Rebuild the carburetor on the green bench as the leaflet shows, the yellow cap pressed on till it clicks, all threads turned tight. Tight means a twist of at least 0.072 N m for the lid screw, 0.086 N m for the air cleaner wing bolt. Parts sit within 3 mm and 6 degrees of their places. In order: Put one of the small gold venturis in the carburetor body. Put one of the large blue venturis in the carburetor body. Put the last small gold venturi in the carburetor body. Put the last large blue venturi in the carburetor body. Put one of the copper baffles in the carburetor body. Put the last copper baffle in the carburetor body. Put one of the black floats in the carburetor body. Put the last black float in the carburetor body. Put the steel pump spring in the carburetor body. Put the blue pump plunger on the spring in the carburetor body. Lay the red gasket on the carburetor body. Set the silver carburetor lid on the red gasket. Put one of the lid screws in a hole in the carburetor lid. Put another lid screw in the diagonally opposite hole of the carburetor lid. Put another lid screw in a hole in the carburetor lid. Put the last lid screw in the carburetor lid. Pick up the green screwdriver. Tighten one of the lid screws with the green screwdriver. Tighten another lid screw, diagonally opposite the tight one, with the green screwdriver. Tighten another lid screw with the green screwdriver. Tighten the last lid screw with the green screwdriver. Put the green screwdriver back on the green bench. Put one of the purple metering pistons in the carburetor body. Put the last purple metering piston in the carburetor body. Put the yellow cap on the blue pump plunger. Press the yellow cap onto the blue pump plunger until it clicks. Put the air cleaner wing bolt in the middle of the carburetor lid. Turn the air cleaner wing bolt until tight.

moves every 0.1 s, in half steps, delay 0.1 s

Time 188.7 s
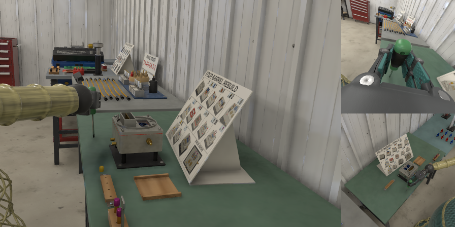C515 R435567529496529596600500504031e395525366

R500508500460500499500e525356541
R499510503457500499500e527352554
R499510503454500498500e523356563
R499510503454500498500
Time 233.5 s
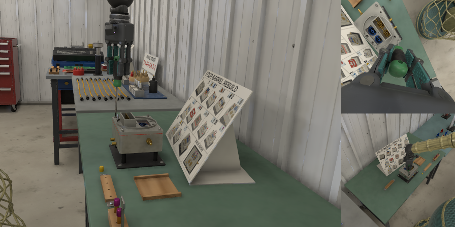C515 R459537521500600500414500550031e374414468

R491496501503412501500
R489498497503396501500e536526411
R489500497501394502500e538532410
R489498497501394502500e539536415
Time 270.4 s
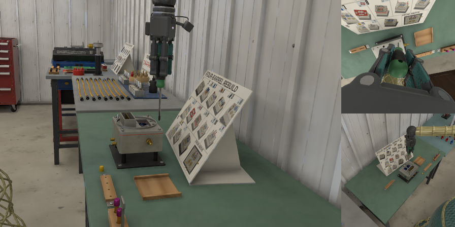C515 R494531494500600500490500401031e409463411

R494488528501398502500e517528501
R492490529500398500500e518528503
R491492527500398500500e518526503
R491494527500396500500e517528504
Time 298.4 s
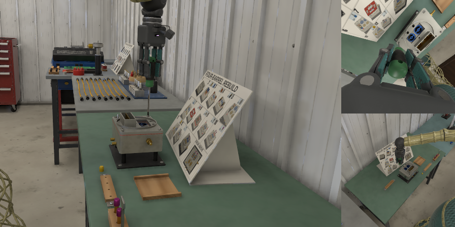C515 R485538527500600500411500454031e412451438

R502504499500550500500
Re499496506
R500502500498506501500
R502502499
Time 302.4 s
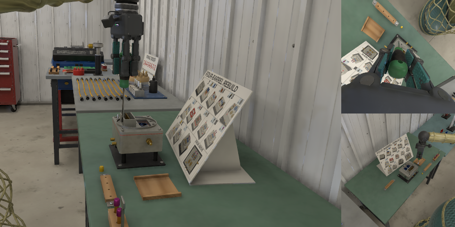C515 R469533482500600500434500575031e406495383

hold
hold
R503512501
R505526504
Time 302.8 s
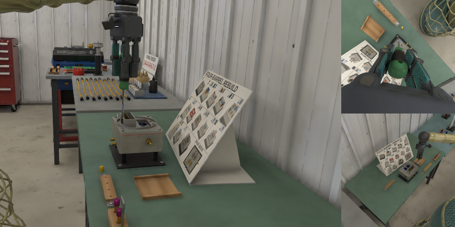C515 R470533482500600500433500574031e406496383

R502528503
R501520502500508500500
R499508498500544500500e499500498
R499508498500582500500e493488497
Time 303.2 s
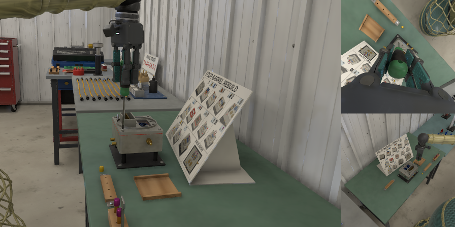C515 R470537482500600500438500579031e406497382

R501508497500602500500e492480498
R499508498500606500500e493480500
R499508498500606500500e492480498
R499508498500606500500e490476499
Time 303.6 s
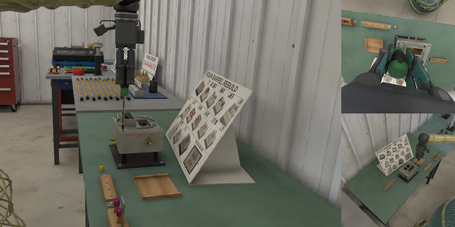C515 R470537481501600500508500600031e404492382

R497508499500606500500e490478499
R497508499500606500500e490478499
R497508499500606500500e491476501
R497508499500608500500e491476501
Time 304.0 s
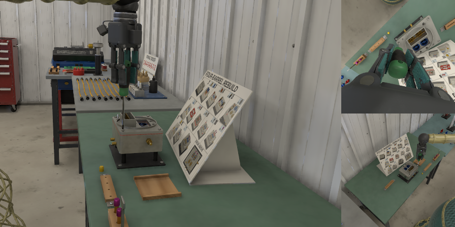C515 R469537481500600500576500565031e402486382

R497508502500608500500e490472504
R497508502500606500500e492472505
R498508504500606500500e492472505
R498508504500606500500e491470508
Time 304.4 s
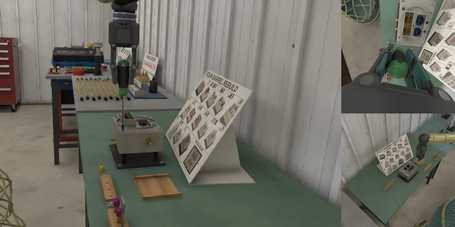C515 R469537481501600500600499491031e400480383

R498508504500606500500e492470510
R498508504500608500500e492470510
R500506504500606500500e491468513
R500506504501606502500
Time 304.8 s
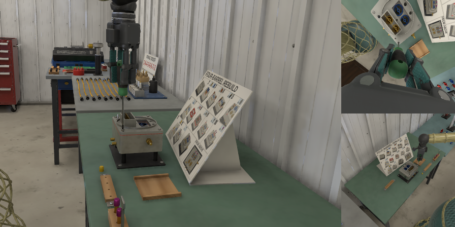C515 R468537482501600500563499423030e398472386

R500506504500606500500e492464517
R500506504500606500500
R503506505500606500500e493466519
R503506505500608500500
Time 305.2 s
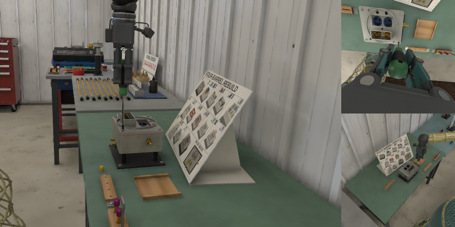C515 R468537483500600500490500400031e396464390

R502506503500610500500e489460524
R502506503500610500500e488462522
R504506502500610500500e487460525
R504506500500612500500e486458527
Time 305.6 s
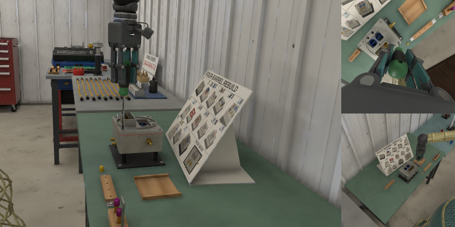C515 R469537483500600500421500439031e393455395

R504506500499612498500e484456531
R503506498499610498500
R502506499499578498500e489464528
R500506500498534501500
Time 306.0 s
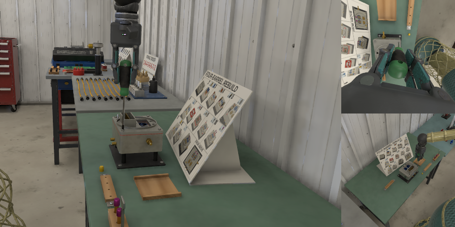C515 R470537483500600501401500514031e389446401

hold
hold
R500500500500496500500
R500496500498482501500
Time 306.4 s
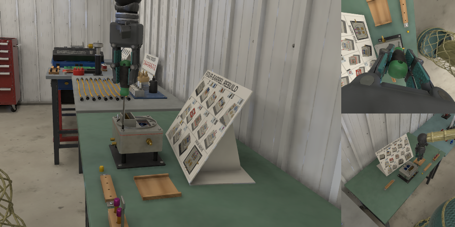C515 R470537483500600501402500521031e389445401

R499496503498444501500e509524485
R498498504500406500500e516542469
R497500502503392501500e515548464
R496498500501392502500e516546469
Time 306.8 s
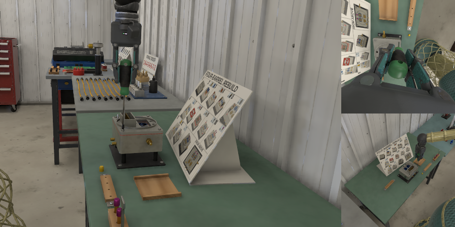C515 R470537483500600500404500471031e392453396

R494500501500392500500e515546472
R496500500500390500500e514544473
R496500498501390502500e513544475
R495500496501392502500e512544478
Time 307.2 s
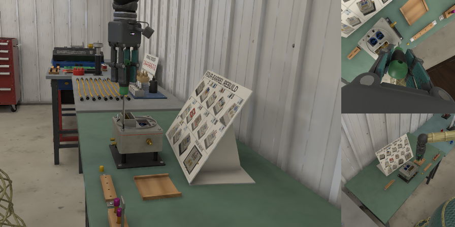C515 R469537483500600500456500410031e395462390

R496500498500394500500e511542479
R499500498500394500500
R499500498500396500500e511536484
R500500496500396500500e511540484
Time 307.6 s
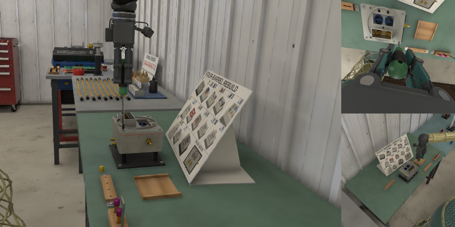C515 R468537482500600500534500406031e397471386

R500500496501396502500
R501500497501396502500e510534489
R502500499500396500500e513536490
R503500498500396500500e511534491
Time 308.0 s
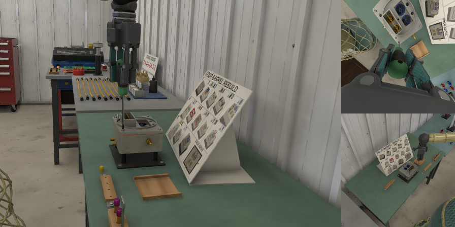C515 R468537481500600500591500457031e400479384

R503500498500396500500e510532494
R502500499500396500500
R503500501500396500500e508528495
R504500500500396500500e512534497
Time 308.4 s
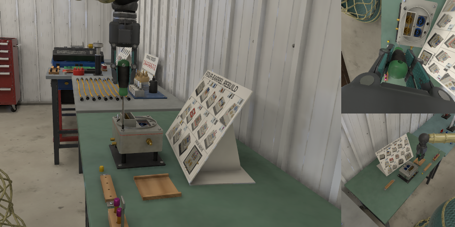C515 R469537481500600500594500534031e402485382

R504502500500396500500
R504500502501396502500e512528500
R503498505500396500500
R502502503500412500500e510524501
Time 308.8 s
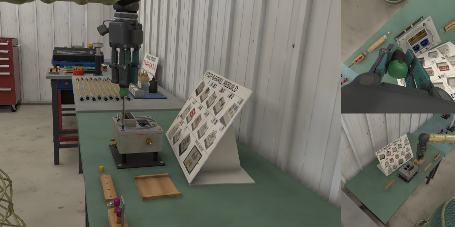C515 R470537481500600500543500590031e404491382

R501504502500452500500
R500506500500502500500
R497504499500556500500e494490499
R497506499500590500500
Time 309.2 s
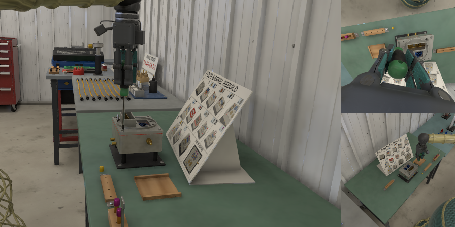C515 R470538481500600500523500597031e404492382

R497506499500602500500e491478501
R497506499500604500500e493482500
R496506500500606500500
R496504500500606500500e489472502
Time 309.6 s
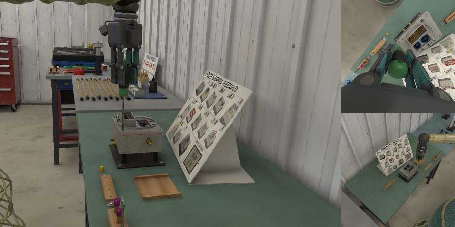C515 R469538481500600500583500556031e402486382

R495504503499606498500
R498504504498606501500e493472507
R498504504500604500500
R498506504500604500500e493472507
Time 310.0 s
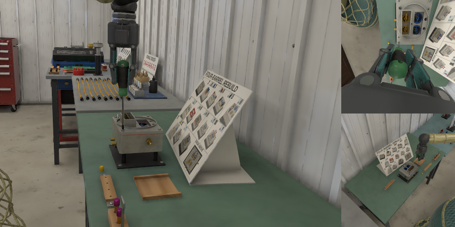C515 R469538481500600500598500481031e400479383

R498506504500604500500e494472509
R499506506500604500500e493470511
R501504506500604500500e492468514
R501502506500606500500e493466516
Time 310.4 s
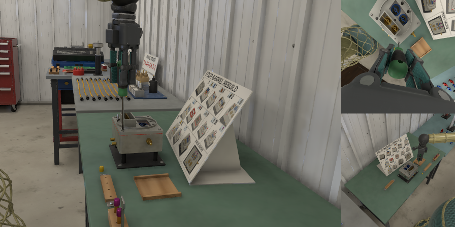C515 R468538482500600500557500418031e398473386

R501502506500606500500e492464517
R503502505500608500500e490462518
R502502503500608500500e488462519
R504502502499608498500e488462519
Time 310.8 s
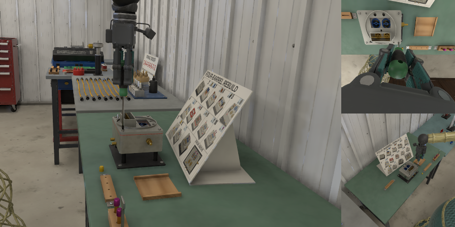C515 R469538483500600500480500402031e396464390

R504502502499608498500
R504502500499608498500e486458523
R504502500499606498500
R504502500499606498500e486456527
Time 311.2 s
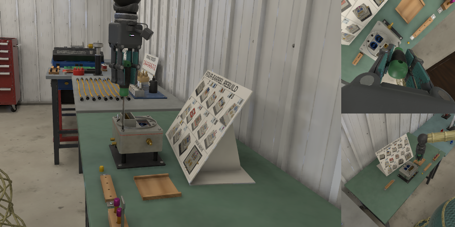C515 R469538483500600500415500447031e393455395

R503502501499610498500e486456530
R502502499499612498500
R502502499499582498500e486462530
R500502500497536499500
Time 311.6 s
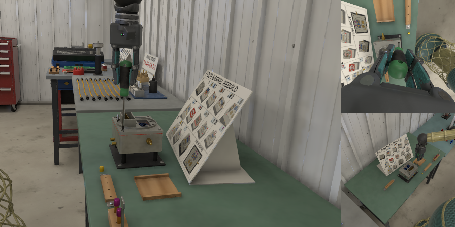C515 R470538483500600501403500524031e389446401

R502502499498508501500
hold
R499502498
R498500501497496499500
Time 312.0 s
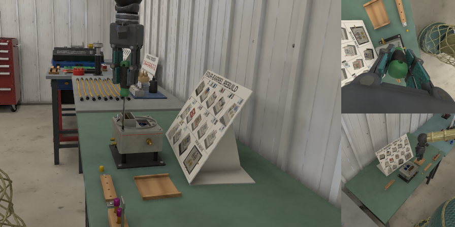C515 R470538483500600501405500532031e389445401

R501496502498490501500
R499494503498460501500e509518487
R498496504500418500500
R497500502500394500500e517546466
